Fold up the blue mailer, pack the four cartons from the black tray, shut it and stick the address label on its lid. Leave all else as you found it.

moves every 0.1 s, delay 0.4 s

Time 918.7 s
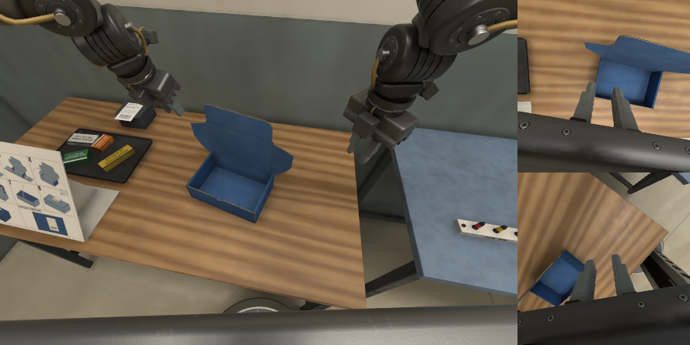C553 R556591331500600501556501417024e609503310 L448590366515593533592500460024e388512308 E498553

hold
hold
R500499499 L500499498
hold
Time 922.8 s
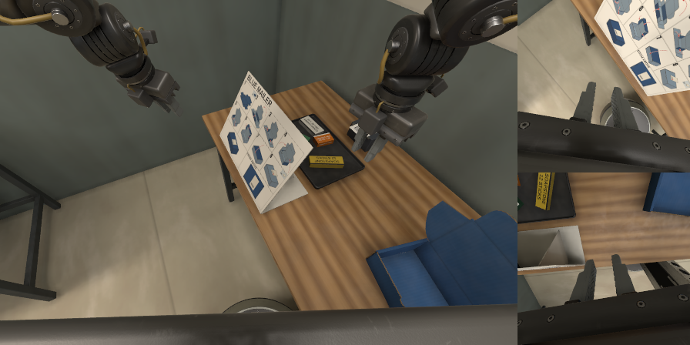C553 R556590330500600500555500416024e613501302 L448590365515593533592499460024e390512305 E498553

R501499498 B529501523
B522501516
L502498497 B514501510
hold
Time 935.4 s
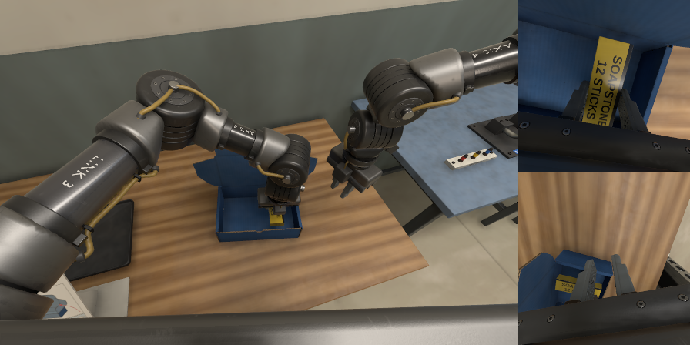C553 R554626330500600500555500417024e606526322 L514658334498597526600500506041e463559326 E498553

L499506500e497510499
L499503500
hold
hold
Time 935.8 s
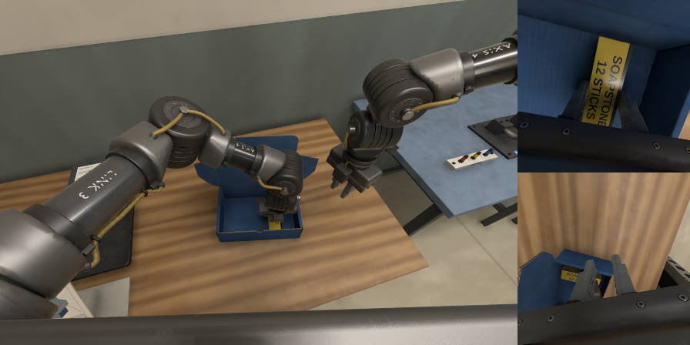C553 R554626330500600500555500417024e606526322 L514670334498597526600500506041e464570324 E498553

hold
L500500500500500500530
hold
hold
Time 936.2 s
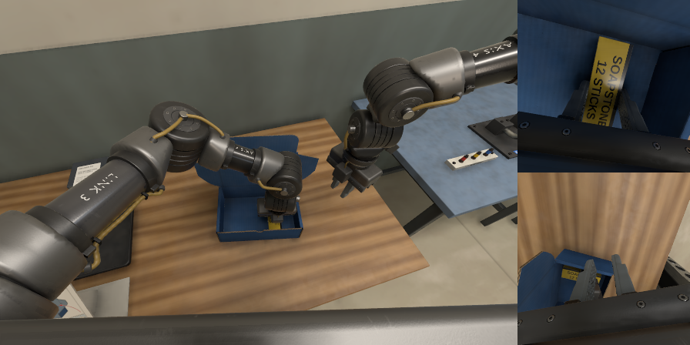C553 R554626330500600500555500417024e607526322 L514671334499597526600500506041e463572324 E498553

hold
hold
hold
L500496499
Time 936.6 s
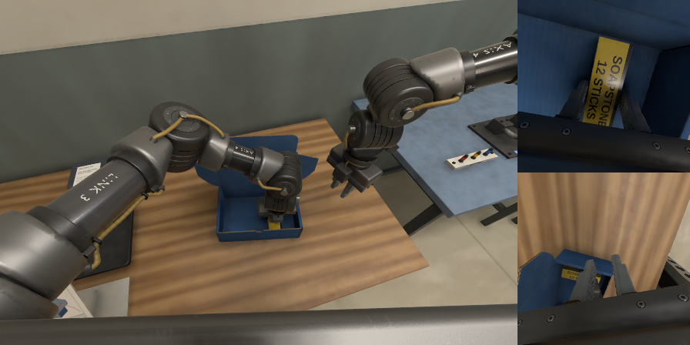C553 R554626330500600500555500417024e607526322 L514671334499597526600500506053e463572324 E498553

L500481498
L500464498
L498448497
L493443496e491448509
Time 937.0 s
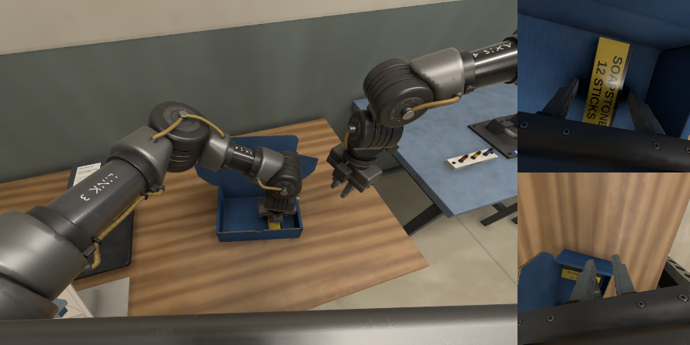C553 R554626330500600500555500417024e607526322 L514671334499597526600500506071e463572324 E498553

L471456495498500498500e471452511
L447475494497500497500
L431491494496500497500
L426496495496501496500
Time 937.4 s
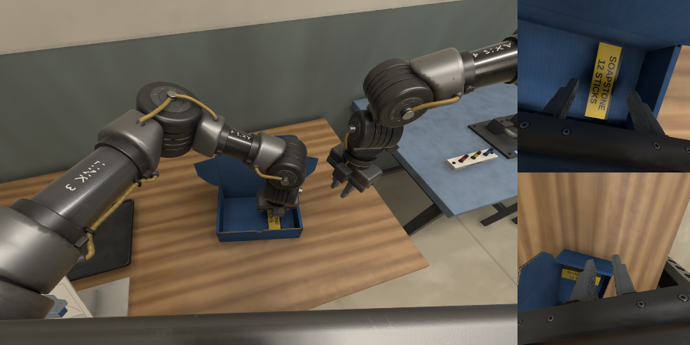C553 R554626330500600500555500417024e607526322 L513656333499597526600500506071e462564326 E498553

L426499494496501496500
L427499494496501496500
L429499493497500497500
L428499494497500497500
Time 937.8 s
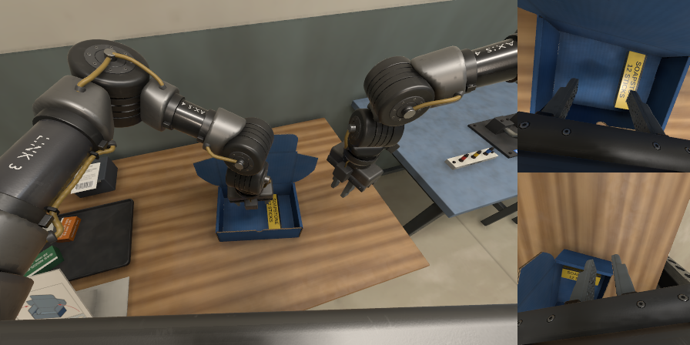C553 R554626330500600500555500417024e607526322 L493646331503597523600496505071e444550330 E498553

L427499494497498497500
L426499494497494497500
L427500493497489498500
L427501493498483500500
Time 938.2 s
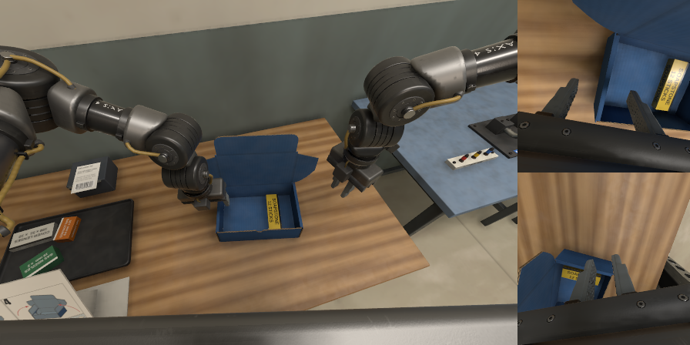C553 R554626330500600500555500417024e607526322 L465645329508598519599491505071e409550326 E498553

L426503493498477502500e449497453
L426504493498472503500e458497454
L426504494499468503500e464496456
L426504493499467504500
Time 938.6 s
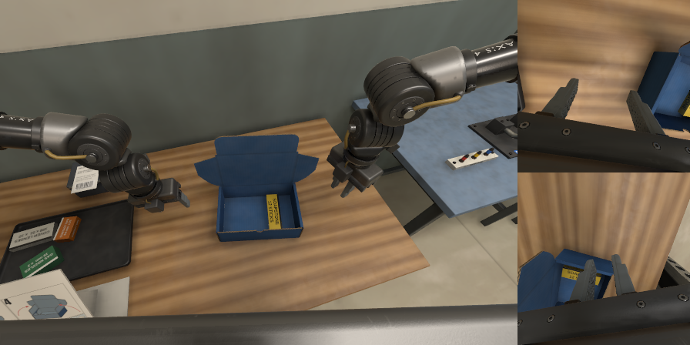C553 R555626330500600500555500417024e607526322 L436645327510598516598487515071e377551310 E498553

L428503492499467504500
L428503492499467504500
L427504492499466505500
L427504492499467505500e487499471
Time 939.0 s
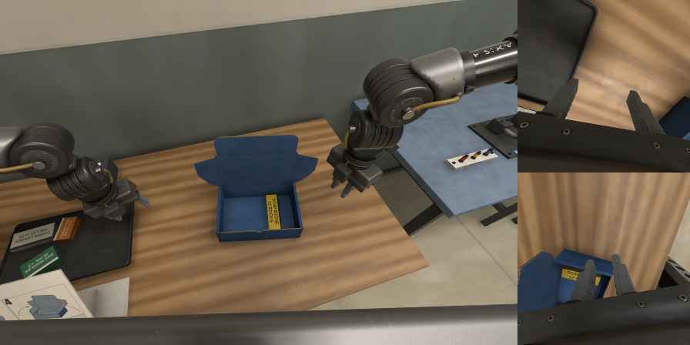C553 R554626330500600500555500417024e607526322 L406646324500599517585491552071e359550290 E498553

L429504492499467504500
L429504492499467504500
L429504491499467504500
L428503492499467505500
